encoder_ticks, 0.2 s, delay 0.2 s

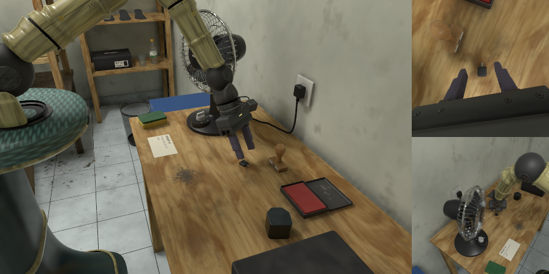R joints -17 57 -24 103 -12 10 72, 609 -80 53, 24 -36 -90, -82 -57 1, 52. Torso joints 657. Camera 265 -722 533, 28 81 -52, 94 -33 0
1855,2696,1771,3215,1914,2165,2865,52,657

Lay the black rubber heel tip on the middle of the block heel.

1856,2747,1771,3196,1924,2135,2872,52,658
